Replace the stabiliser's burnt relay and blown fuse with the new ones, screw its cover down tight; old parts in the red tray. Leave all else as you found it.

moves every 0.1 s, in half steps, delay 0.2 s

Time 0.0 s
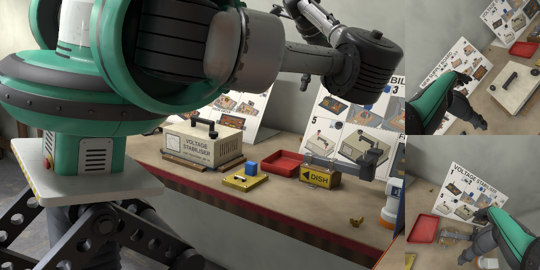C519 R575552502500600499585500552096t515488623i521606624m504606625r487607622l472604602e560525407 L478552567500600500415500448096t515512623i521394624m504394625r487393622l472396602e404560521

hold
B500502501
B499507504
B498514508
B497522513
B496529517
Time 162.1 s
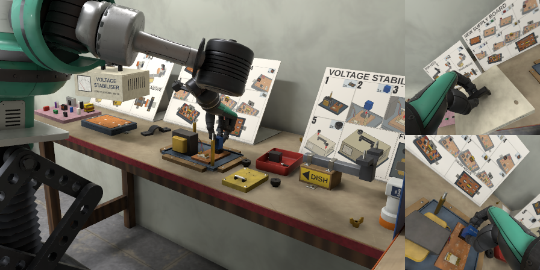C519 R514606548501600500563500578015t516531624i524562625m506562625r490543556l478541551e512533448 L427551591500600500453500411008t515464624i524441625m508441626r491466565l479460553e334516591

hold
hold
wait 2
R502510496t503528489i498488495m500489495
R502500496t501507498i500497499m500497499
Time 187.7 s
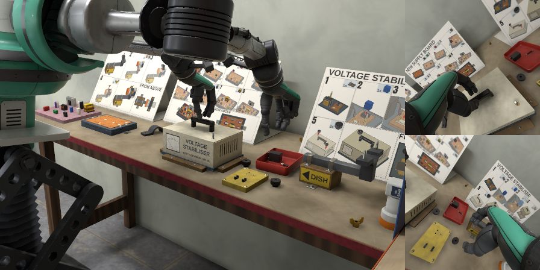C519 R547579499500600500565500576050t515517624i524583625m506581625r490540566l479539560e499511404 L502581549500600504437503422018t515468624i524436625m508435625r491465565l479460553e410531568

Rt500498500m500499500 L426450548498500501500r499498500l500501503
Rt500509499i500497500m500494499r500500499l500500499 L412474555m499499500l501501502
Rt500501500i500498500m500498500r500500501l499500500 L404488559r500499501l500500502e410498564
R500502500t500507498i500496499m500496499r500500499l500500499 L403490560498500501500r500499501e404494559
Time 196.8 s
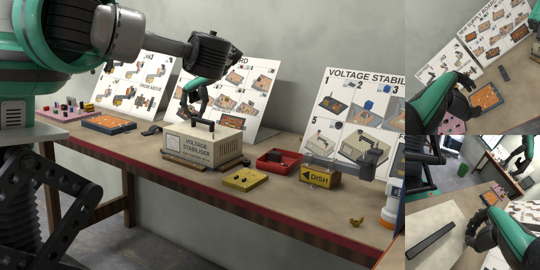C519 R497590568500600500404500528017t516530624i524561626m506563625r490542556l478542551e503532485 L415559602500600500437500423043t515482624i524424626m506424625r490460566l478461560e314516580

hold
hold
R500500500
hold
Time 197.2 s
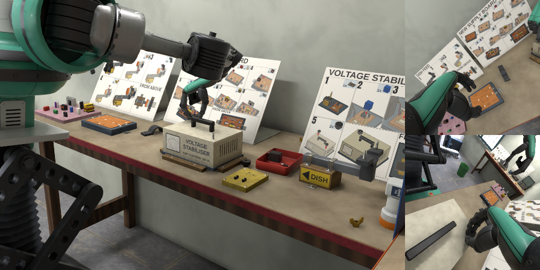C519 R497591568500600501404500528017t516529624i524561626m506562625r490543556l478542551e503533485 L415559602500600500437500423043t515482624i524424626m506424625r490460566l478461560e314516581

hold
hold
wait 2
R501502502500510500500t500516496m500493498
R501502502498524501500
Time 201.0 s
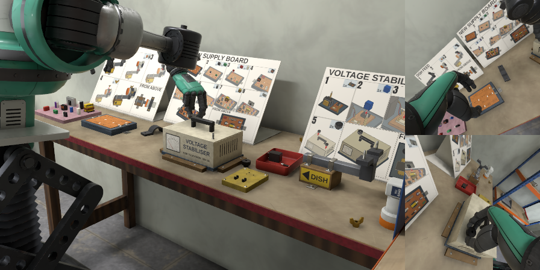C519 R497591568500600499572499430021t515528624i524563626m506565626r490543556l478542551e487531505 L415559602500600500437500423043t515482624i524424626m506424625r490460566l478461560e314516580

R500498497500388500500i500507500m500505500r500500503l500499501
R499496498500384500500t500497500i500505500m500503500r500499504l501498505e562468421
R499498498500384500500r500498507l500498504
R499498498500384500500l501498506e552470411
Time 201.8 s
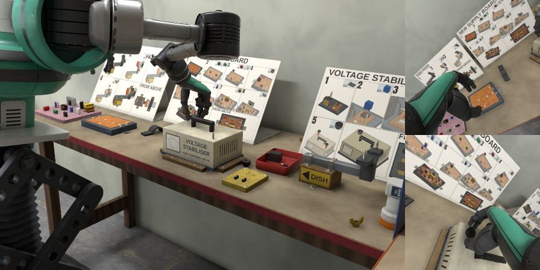C519 R496591568501600499573500568032t515523624i524570626m506571626r490541563l479539558e509521477 L415559602500600500437500423043t515482624i524424626m506424625r490460566l478461560e314516580

R502500499500406503500r500499501
R502496503501418502500r500499501
R504500502501426502500
R504498502501430502500
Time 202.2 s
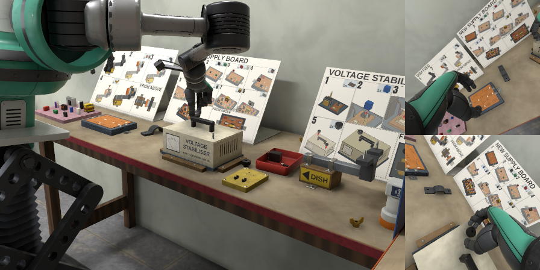C519 R496592567501600498511501599032t515523624i524570626m506571626r490541565l479539559e513516466 L415559602500600500437500423043t515482624i524424626m506424625r490460566l478461560e314516580

R502498503501428502500
R502498503500426503500e490556517
R501500502500422503500e484568529
R502502499498408501500
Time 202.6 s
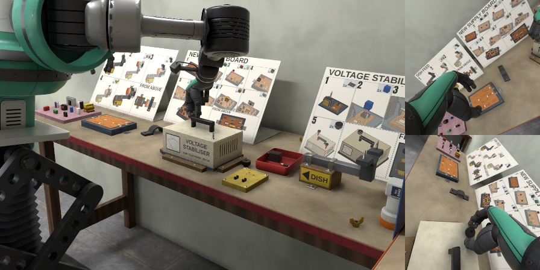C519 R497591568501600500461501592032t515523624i524570626m506571626r490540566l479539559e513518466 L415559602500600500437500423043t515482624i524424626m506424625r490460566l478461560e314516580

R500500500500396500500
R498498501501406502500
R497498500501430502500
R499498498500462500500
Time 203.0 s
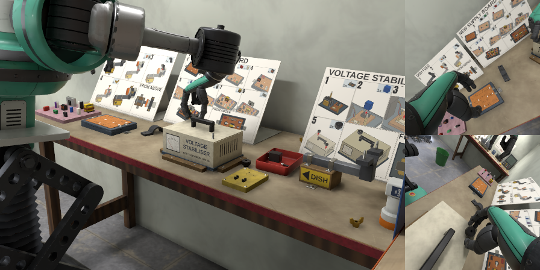C519 R497591568500600500413500549032t515523624i524570626m506571626r490540566l479539559e508529477 L415559602500600500437500423043t515482624i524424626m506424625r490460566l478461560e314516581

R500498500499486498500
hold
hold
hold
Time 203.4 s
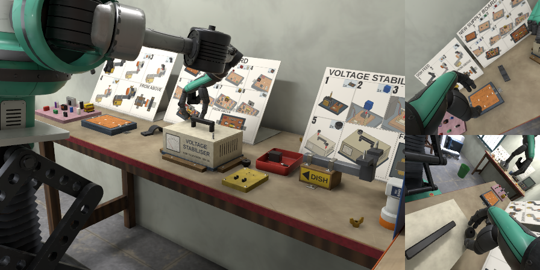C519 R497591568500600500404500527032t515523624i524570626m506571626r490540566l479539559e504530486 L415559602500600500437500423043t515482624i524424626m506424625r490460566l478461560e314516581

hold
R500500500
R503500500
hold
R500500500
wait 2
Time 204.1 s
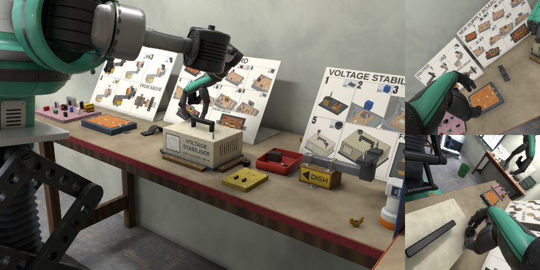C519 R497591568500600500404500527032t515523624i524570626m506571626r490540566l479539559e503530486 L415559602500600500437500423043t515482624i524424626m506424625r490460566l478461560e314516581

R500500500500502500500t500505500i500493500m500494500
R500500500500504500500
R500500500500508500500t500505500i500492500m500494500
R500500500500512500500t500505500i500492499m500494499
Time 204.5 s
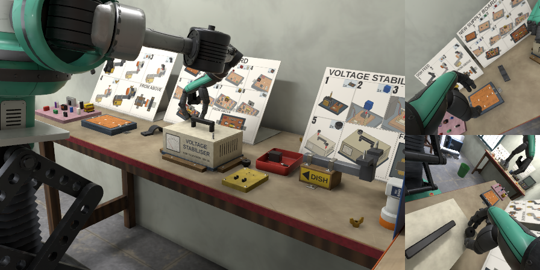C519 R497591568500600500404500528027t515525625i524567626m506568626r490540566l479539559e503530486 L415559602500600500437500423043t515482624i524424626m506424625r490460566l478461560e314516581

R502500499500522500500t500500499i500497499m500494500
R502500499500538500500m500495500e521494460
R502500499502570499500t501505499i499495499m500499499
R503500498502596499500t502511498i498492498m500497498r500500498l500501499
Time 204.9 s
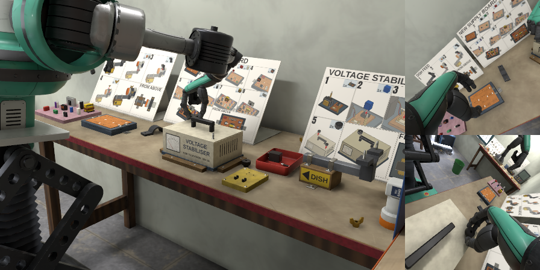C519 R497591568500600500408500539020t514527624i525563626m506562626r490540566l479539559e505530484 L415559602500600500437500423043t515482624i524424626m506424625r490460566l478461560e314516580

R503500498502600499500t502516496i498490497m500495497r500500497l500500497
R502500499500592500500t502515496i498489497m500493497l501500497e521466446
R500500500500584500500r500500497l501500497
R500500500503580500500r500500497l501501497
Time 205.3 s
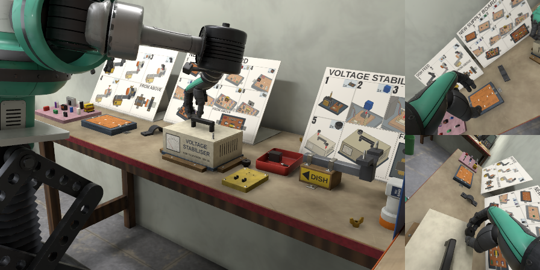C519 R497592568501600499448501585018t515529624i525562626m506562625r490540564l479539557e511527469 L415559602500600500437500423043t515482624i524424626m506424625r490460566l478461560e314516580

R499500498503580500500
R499498498501582502500r500500497l500500498
R500500500500590500500l500500498
R498498501500598500500r500501497
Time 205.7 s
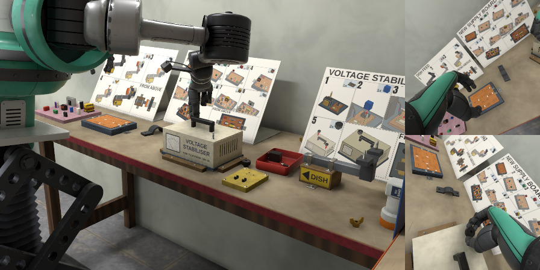C519 R497592568500600500503500600018t514529624i525562626m506561625r491540561l479540554e513522464 L415559602500600500437500423043t515482624i524424626m506424625r490460566l478461560e314516580

R500498503502608499500
R500498503500616500500l500501499
R500498503500620500500t504515496r499501499e465524589
R500498503499620498500
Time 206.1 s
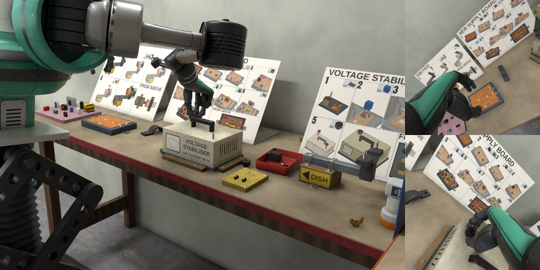C519 R497592568499600500566500575018t513528624i525561626m506561625r491541558l479540552e511525469 L415559602500600500437500423043t515482624i524424626m506424625r490460566l478461560e314516581

R500498503497620500500
R500498503497620500500t505516496i498493497m500495498r500501499l500501499e435524591
R498498501498618501500e432512588
R498498501497616500500t507517496r500501499e434488584
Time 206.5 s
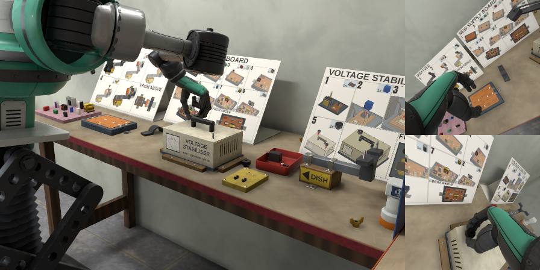C519 R497592568500600501600500500018t512528624i525560626m506561625r490542557l479541552e503531486 L415559602500600500437500423043t515482624i524424626m506424625r490460566l478461560e314516581

R498498501497600500500e442476571
R500498503498578501500
R501498502498546501500
R501498502498520501500t507515496i498491498m499492497
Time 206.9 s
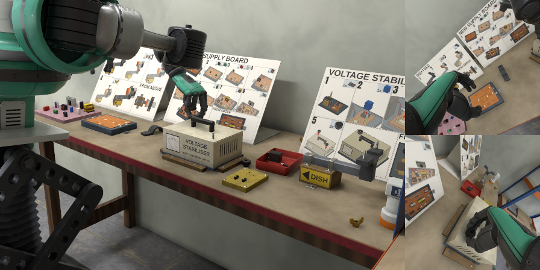C519 R497591568501600500574499433018t512529624i524561626m506562625r490542556l478542551e491531502 L415559602500600500437500423043t515482624i524424626m506424625r490460566l478461560e314516581

R501498502
hold
R500500500500500500500
hold
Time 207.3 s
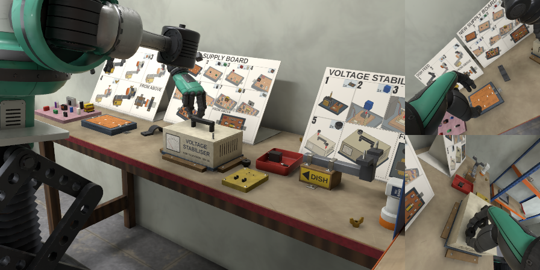C519 R497591568501600500563499423018t513529624i524561626m506562625r490543556l478542551e487531505 L415559602500600500437500423043t515482624i524424626m506424625r490460566l478461560e314516580

hold
hold
Rt506515496m500494497
R501498502500496503500t503507499i499496499m500497499
R502498503500490503500t500499500i500501500m500501500
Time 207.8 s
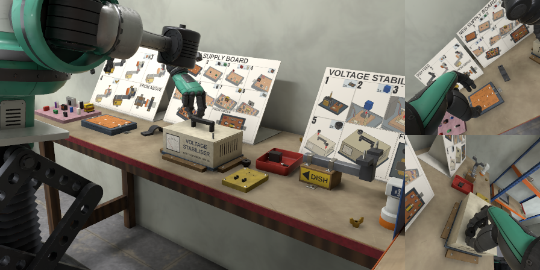C519 R497591568502600500564499423018t514529624i524561626m506561625r490543556l478542551e487531505 L415559602500600500437500423043t515482624i524424626m506424625r490460566l478461560e314516580

R502498503500474503500
R501498502500452503500t500498500i500502500m500502500
R500498500498422501500i500502500m500502500
R500500500500398500500t500497500i500504500m500503500e561474441
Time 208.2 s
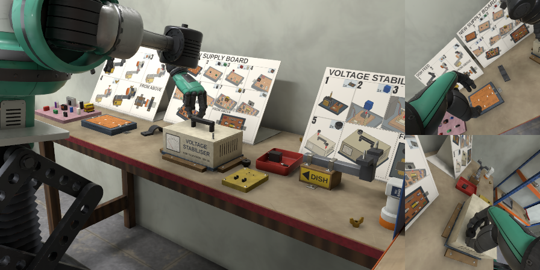C519 R497591568501600500573499431021t513527625i524562626m505563626r490543556l478542551e488530504 L415559602500600500437500423043t515482624i524424626m506424625r490460566l478461560e314516580

R499500498500386500500t501494499i500508499m500506499r500498503l501498502
R498500497500382500500t501495500r500498506l500498505
R498500497500382500500t501498500i500504499m501503500r500498506l500499504e557472415
R499500498500384500500t500502500r500500503l500499503
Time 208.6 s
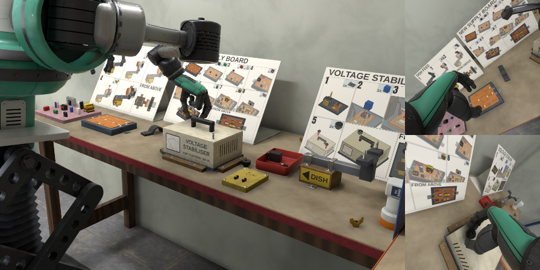C519 R497591568501600500600499496031t514523624i524568626m505568625r490541558l479540552e499526493 L415559602500600500437500423043t515482624i524424626m506424625r490460566l478461560e314516580

R500498500498384501500t500503500i500499500r500500502l500500502e542474414
R500498500498384501500r500500502
R502498499501390502500l500500502e523478432
R502500499501398502500r500500502e514470454
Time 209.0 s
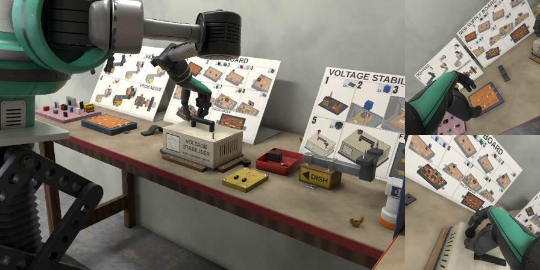C519 R497592568501600499570501571032t515523624i524570625m506570626r490540563l478539556e510521476 L415559602500600500437500423043t515482624i524424626m506424625r490460566l478461560e314516580

R502500499501410502500r500500502l501500502
R501498502501422502500r500500502
R504498502501428502500
R504498502500430503500l500500501
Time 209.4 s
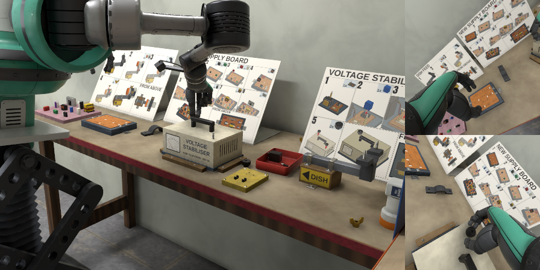C519 R496592567501600499508501600031t515524624i524570625m506570626r490540565l479539558e513516466 L415559602500600500437500423043t515482624i524424626m506424625r490460566l478461560e314515580

R502498503500430503500
R500498503500428503500e490560517
R501498502501420502500e484572529
R502502499500406500500
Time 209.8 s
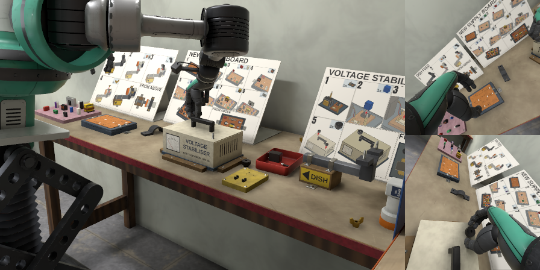C519 R497591568501600499460501592031t515524624i524570625m506570626r490540566l479539560e513518467 L415559602500600500437500423043t515482624i524424626m506424625r490460566l478461560e314515580

R500500500500396500500
R498498501501408502500
R498498501501434502500
R500500500499464498500
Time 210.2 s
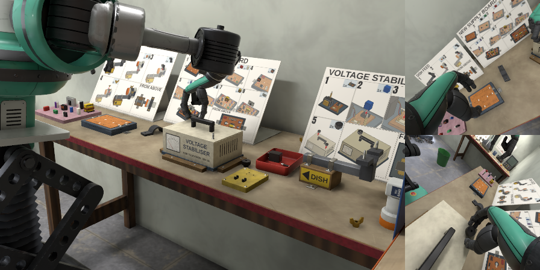C519 R497591568500600500412500548031t515524624i524570626m506570626r490540566l479539560e508529477 L415559602500600500437500423043t515482624i524424626m506424625r490460566l478461560e314516580

hold
hold
hold
R500500500500502500500t500504500i500496500m500496500
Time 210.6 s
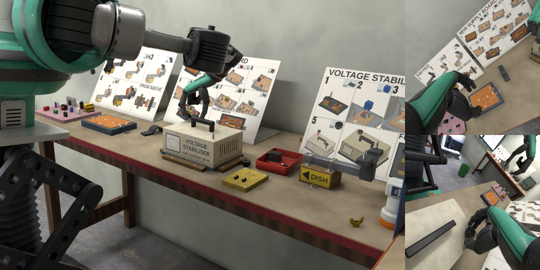C519 R497591568500600500404500527031t515524624i524570626m506570626r490540566l479539560e503530486 L415559602500600500437500423043t515482624i524424626m506424625r490460566l478461560e314516581

R500500500500506500500t500505500i500495500m500495500
R500500500500508500500t500505500i500494500m500494500
R500500500500512500500t500505500i500494500m500494500
R500500500500522500500t500504500i500499500m500494500
R500500500500538500500t500501500i500498500m500499500e521494460
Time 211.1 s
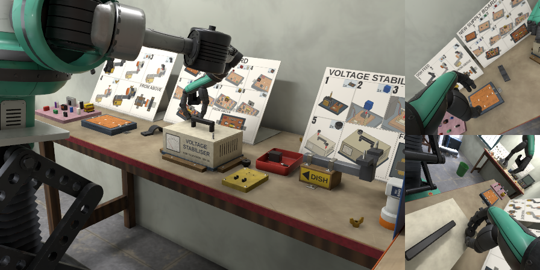C519 R497591568500600500405500530022t515528624i524566626m506565626r490540566l479539560e504530485 L415559602500600500437500423043t515482624i524424626m506424625r490460566l478461560e314516580

R502500499500570500500t501506498i499496498m500497498r500500499l500500499
R502500499500596500500t502512496i499493498m500495497r500500497l500500497
R500500497502600499500t503514496i498492498m499494497l501500497e530474422
R499498498502590499500t503514496m499493497r500500497
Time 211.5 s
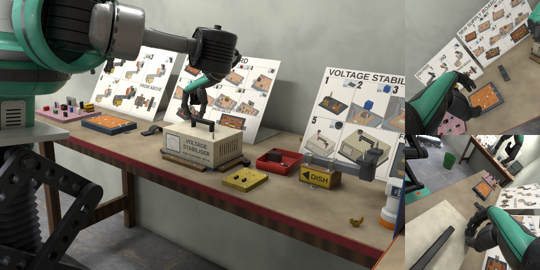C519 R497592568501600499417501555020t514528625i524564626m506563626r490540566l479539559e508529477 L415559602500600500437500423043t515482624i524424626m506424625r490460566l478461560e314516580

R499498498502584499500i498491497r500500497l501501498
R497500500501582502500l501500498
R498498501503580500500m500495498r500500497l500500498
R498498501502580499500i499492498r500500497l500500498
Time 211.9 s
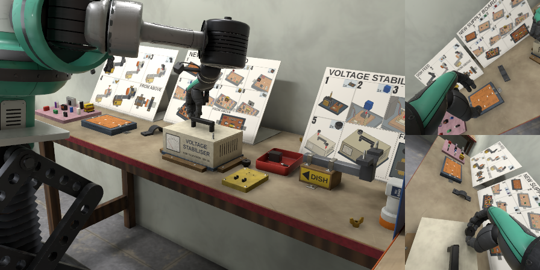C519 R497592568501600499468501595018t514530624i524564626m506562625r490540562l479540556e513523465 L415559602500600500437500423043t515482624i524424626m506424625r490460566l478461560e314516580

R498498501502588499500
R498498501502598499500r500501497l500501498
R500496503502608499500
R500496503500616500500e475524575
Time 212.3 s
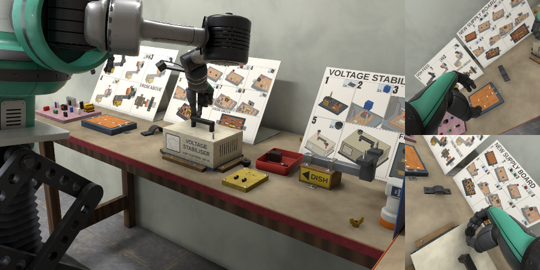C519 R497592567499600499525501597018t513530624i524563625m506562625r490540559l479540554e513523465 L415559602500600500437500423043t515482624i524424626m506424625r490460566l478461560e314516580

R500496503499620498500t505514496r499501499l500501499
R501496504499620498500
R501496504499620498500e443524595
R501496504499620498500r500502499
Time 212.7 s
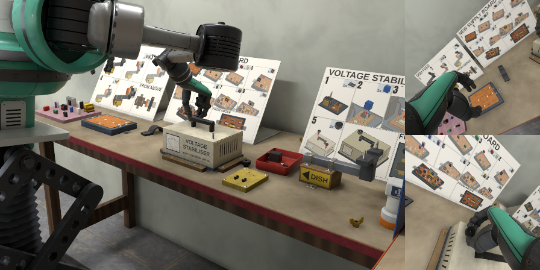C519 R497592567499600500586501550018t513529624i524563625m506561625r490541557l479541552e508528477 L415559602500600500437500423043t515482624i524424626m506424625r490460566l478461560e314516581

R500496503497618500500e431514589
R500498503497616500500e436490585
R500498503497600500500e443474572
R501496502499578498500
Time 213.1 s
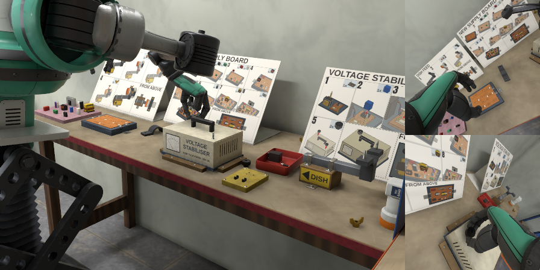C519 R497592567499600500595501470018t512529624i524562625m506561625r490543556l478542551e496533494 L415559602500600500437500423043t515482624i524424626m506424625r490460566l478461560e314515580

R501496502499546498500t507515496
hold
hold
R500500500
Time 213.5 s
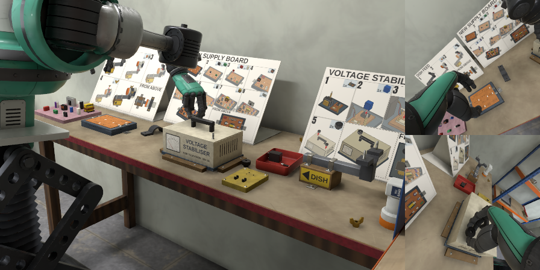C519 R497592568500600500565500424018t512529624i524563626m506562625r490543556l478542551e487531505 L415559602500600500437500423043t515482624i524424626m506424625r490460566l478461560e314516580

hold
hold
hold
R500500500
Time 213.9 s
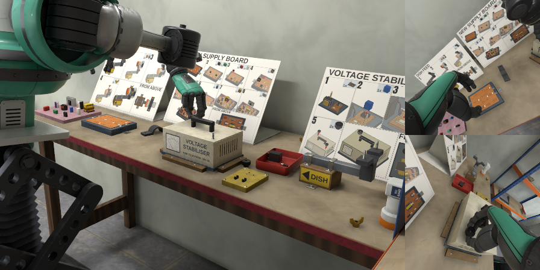C519 R496592567501600500564500423018t514530624i524563626m506562625r490543556l478542551e487531505 L415559602500600500437500423043t515482624i524424626m506424625r490460566l478461560e314516580

hold
Rt506514496i498491497
hold
hold
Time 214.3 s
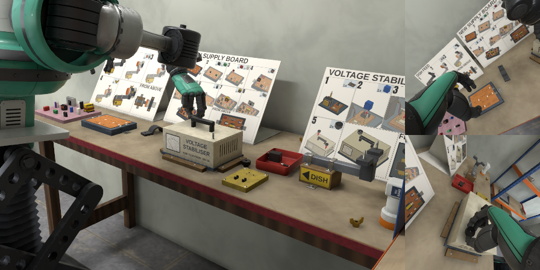C519 R496592567501600500564500423018t514530624i524563626m506562625r490543556l478542551e487531505 L415559602500600500437500423043t515482624i524424626m506424625r490460566l478461560e314516580

R504498502500498500500t503508498i499495498m500498499
R505496504500492500500t500501500i500499500m500499500
R504496502498474501500t500499500i500501500m500501500
R504496502498452501500t500498500i500501500m500501500
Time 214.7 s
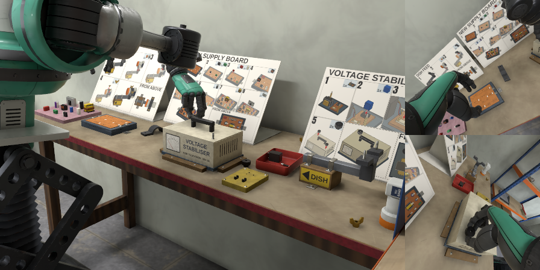C519 R496592568501600500565500424019t515529624i524564625m506562625r490543556l478542551e487531505 L415559602500600500437500423043t515482624i524424626m506424625r490460566l478461560e314516580

R504498502500420500500t500498500i500502500m500502500
R501498502500396500500t500498500i500503500m500502500e561474441
R499498498500386500500t501496500i500505500m500506500r500499502l500499502
R499498498500384500500t501496500r500500504l500499503e563466423
